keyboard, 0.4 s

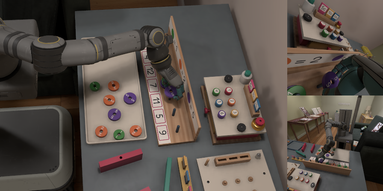R 161 1149 705, 0 100 0, 67 0 -74, 37, tips 13 15 104, 18 64 105, 4 65 105. Base. Camera 1226, 5 86 51, 100 -6 0

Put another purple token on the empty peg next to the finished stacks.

> d1 f21 w1 x15
